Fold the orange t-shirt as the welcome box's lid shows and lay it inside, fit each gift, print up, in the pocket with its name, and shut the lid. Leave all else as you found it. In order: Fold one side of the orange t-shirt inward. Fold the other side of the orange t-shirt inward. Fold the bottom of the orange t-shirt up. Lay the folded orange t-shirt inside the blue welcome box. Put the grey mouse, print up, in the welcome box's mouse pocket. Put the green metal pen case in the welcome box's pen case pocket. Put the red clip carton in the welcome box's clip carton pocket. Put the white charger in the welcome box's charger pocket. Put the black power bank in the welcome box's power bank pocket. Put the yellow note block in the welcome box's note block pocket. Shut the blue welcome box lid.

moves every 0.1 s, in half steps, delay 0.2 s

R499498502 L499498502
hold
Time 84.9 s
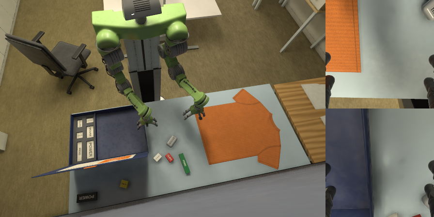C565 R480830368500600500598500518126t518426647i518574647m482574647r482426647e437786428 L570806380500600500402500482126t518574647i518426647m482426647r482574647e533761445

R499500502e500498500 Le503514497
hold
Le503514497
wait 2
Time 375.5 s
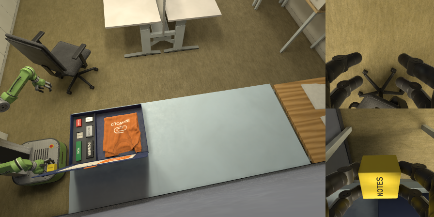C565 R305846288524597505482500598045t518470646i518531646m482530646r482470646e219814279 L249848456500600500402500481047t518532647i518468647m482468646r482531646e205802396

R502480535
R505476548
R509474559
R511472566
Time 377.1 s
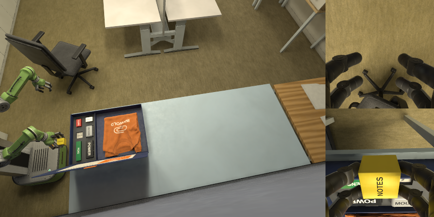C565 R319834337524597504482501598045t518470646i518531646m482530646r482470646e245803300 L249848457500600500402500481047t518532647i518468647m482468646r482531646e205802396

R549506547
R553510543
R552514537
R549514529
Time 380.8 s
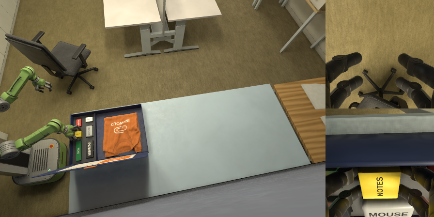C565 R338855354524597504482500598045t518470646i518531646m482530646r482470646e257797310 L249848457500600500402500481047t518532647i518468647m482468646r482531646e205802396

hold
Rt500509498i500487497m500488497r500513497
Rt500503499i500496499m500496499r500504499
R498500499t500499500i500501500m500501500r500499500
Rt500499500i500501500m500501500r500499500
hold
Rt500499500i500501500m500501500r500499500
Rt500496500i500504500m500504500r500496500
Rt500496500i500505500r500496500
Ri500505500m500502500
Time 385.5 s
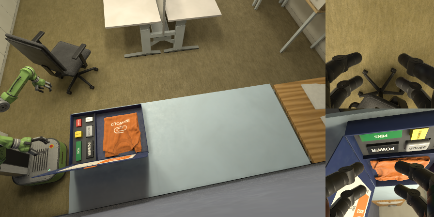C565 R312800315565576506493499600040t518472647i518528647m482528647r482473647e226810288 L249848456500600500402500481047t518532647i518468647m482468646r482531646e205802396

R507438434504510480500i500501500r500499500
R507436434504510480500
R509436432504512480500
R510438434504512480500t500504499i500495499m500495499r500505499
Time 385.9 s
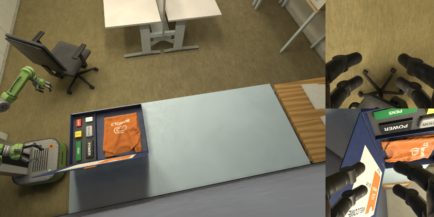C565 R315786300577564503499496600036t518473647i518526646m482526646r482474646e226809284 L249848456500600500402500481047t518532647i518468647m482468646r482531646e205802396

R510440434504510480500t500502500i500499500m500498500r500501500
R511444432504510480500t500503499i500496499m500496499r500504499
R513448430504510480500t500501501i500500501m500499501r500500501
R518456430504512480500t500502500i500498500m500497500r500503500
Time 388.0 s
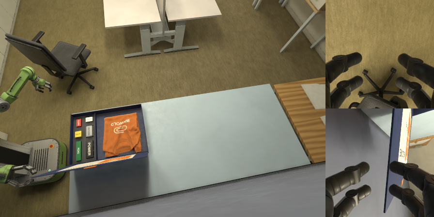C565 R331762267593537491515486598025t518480647i518520646m482520647r482480647e241808275 L249848456500600500402500481047t518532647i518468647m482468646r482531646e205802396

R535498505t500503500i500496500m500496500r500504500
R532498505t500503499i500496499m500495499r500504499
R525498505t500500501i500501501m500500501r500500501
R516498503t500501500i500499500m500499500r500501500
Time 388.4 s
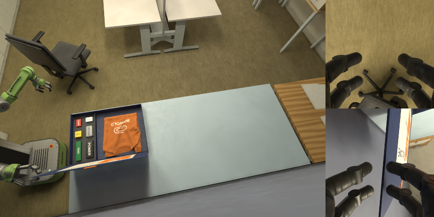C565 R339762269592537491515486598016t518484646i518516646m482516646r482484646e245806276 L249848456500600500402500481047t518532647i518468647m482468646r482531646e205802396

R509500502t500505499i500493498m500493498r500507498
R503498500t501500500i500500501m500499500r500501500
Rt500504499i500495499m500494499r500505499
Rt500499501i500502501m500503501r500497501
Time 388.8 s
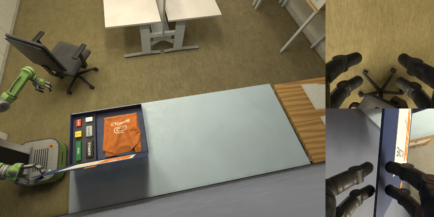C565 R342762270592537491515486598010t518487646i518512645m482512645r482488645e247806276 L249848456500600500402500481047t518532647i518468647m482468646r482531646e205802396

Rm500503501
Rm500504501r500497501
Rm500502501
R497498503497500497500
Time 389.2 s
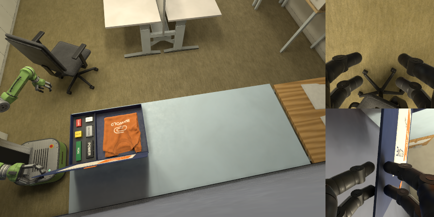C565 R343762270593537491515486598012t519486646i518514646m482514646r482486646e247806276 L249848456500600500402500481047t518532647i518468647m482468646r482531646e205802396

R496496512495498496500
R492494522493496497500
R492492532491496495500
R489490542488496493500
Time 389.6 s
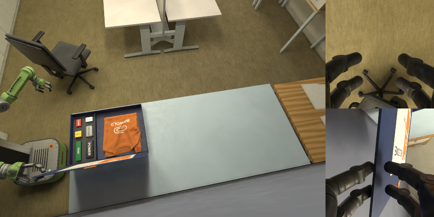C565 R342761272593535491513489598012t519486647i518514646m482515647r482485646e246806278 L249848456500600500402500481047t518532647i518468647m482468646r482531646e205802396

R487492551485494493500
R486492556485494493500r500501500
R487494557485494493500
R489496555483492492500
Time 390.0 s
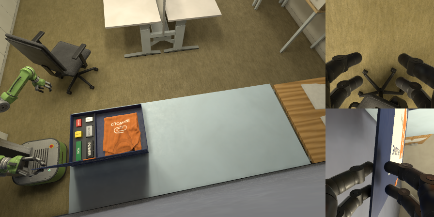C565 R340759282595530491510498600012t519486647i518514646m482515647r482485647e243808282 L249848456500600500402500481047t518532647i518468647m482468646r482531646e205802396

R489498555483492492500
R488500552485492493500
R489502548487494494500
R491502539488494496500
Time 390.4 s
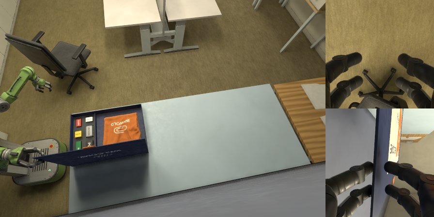C565 R338759294597524493505509599012t519486647i518514646m482515647r482485647e239810287 L249848456500600500402500481047t518532647i518468647m482468646r482531646e205802396

R492502532491494495500
R494502521493496497500
R495500509
R497498500
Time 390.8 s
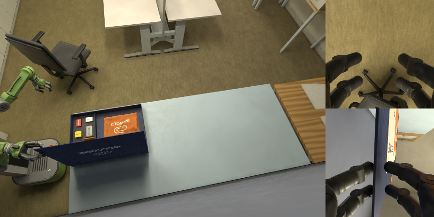C565 R337759301598520495502516599012t519486647i518514646m482515647r482486647e236811289 L249848457500600500402500481047t518532647i518468647m482468646r482531646e205802396

hold
hold
R497500507498498499500
R492502522494496498500
R490506538488496496500
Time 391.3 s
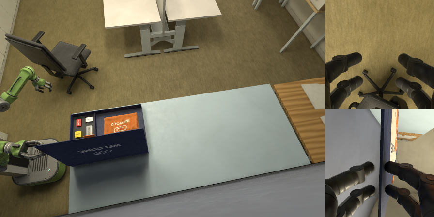C565 R337759302598520495502517599013t519486647i518514646m482515647r482486647e236811289 L249848457500600500402500481047t518532647i518468647m482468646r482531646e205802396

R488510550485494493500
R488514560482490493500
R487518564479490494500
R486522568477490494500
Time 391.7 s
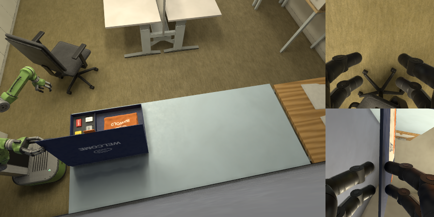C565 R335761311599516497499526597013t519486647i518514646m482515647r482486647e232813291 L249848457500600500402500481047t518532647i518468647m482468646r482531646e205802396

R485526570477488494500
R486528568477488494500
R486534568477488494500
R487536567477486494500
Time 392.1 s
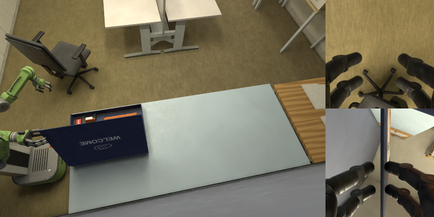C565 R332766326599512502493541591013t519486647i518514646m482515647r482486647e227815293 L249848457500600500402500481047t518532647i518468647m482468646r482531646e205802396

R487540564475486495500i500500501
R487542561475488495500
R488546560474488497500
R487548557476488498500m500499499
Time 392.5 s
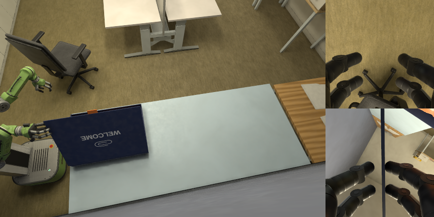C565 R330772338599510508488555583013t519486647i518515647m482515647r482486647e224816294 L249848457500600500402500481047t518532647i518468647m482468646r482531646e205802396

R489550555476488498500i500499499
R488554552476488498500
R488556550476488498500i500498499m500498499
R488558547474488500500
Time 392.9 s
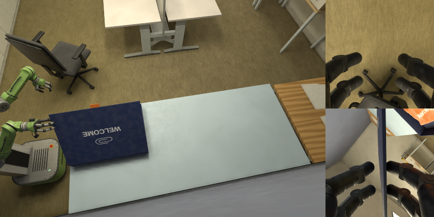C565 R328784353598510515482571568014t519486647i518515647m482515647r482486647e221818294 L249848457500600500402500481047t518532647i518468647m482468646r482531646e205802396

R489560545474488500500
R492562542474488500500
R491564539473490501500m500498500
R492566535473490501500
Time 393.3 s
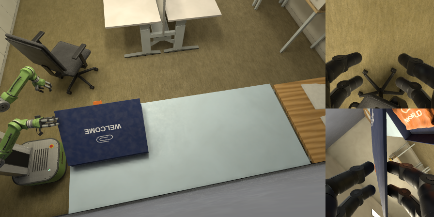C565 R326797363597513521478582552013t519486647i518515647m482515646r482486647e220819294 L249848457500600500402500481047t518532647i518468647m482468646r482531646e205802396

R492566532475490503500
R493568528475492503500i500498499
R491564524476494504500m500497499
R492562519476494504500
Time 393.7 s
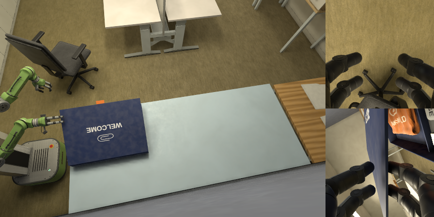C565 R324812371595518524474591534013t519486647i518515647m482515647r482486647e220819296 L249848457500600500402500481047t518532647i518468647m482468646r482531646e205802396

R492558517478496505500
R493556512479498504500
R492548509482498503500i500498500
R495542506485498503500
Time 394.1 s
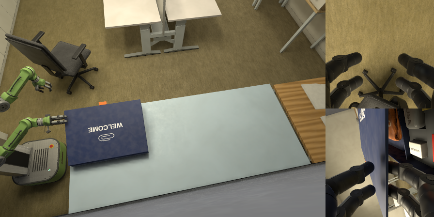C565 R323825376594525523471594517013t519486647i518515646m482514647r482486647e221819298 L249848457500600500402500481047t518532647i518468647m482468646r482531646e205802396

R495534503487498503500
R495528503489500504500
R496524502490500502500
R496518502493500502500
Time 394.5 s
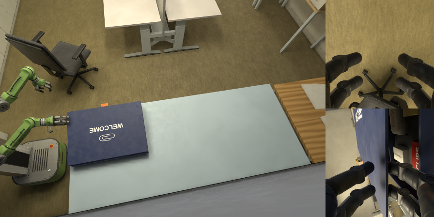C565 R322834377593529521469595506013t519486647i518514647m482514647r482486647e221818300 L249848457500600500402500481047t518532647i518468647m482468646r482531646e205802396

R497514500494500501500
R498508499
R497506497497498500500i500498499
hold
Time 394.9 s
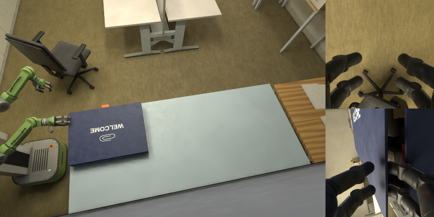C565 R322838378593531519468595502013t519486647i518514647m482514647r482486647e222818301 L249848457500600500402500481047t518532647i518468647m482468646r482531646e205802396

Ri500499499
hold
Rm500499499
Ri500501500
R494502498
R493504497
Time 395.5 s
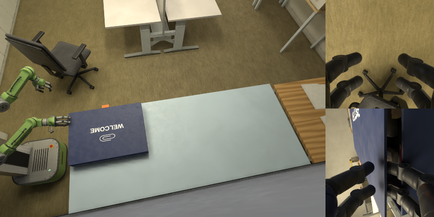C565 R322839378593532520468595500011t519486647i518513646m482514646r482486647e222818301 L249848457500600500402500481047t518532647i518468647m482468646r482531646e205802396

R488506496
R488506496m500500501
R490504497i500502501m500500501
R490504497i500503501
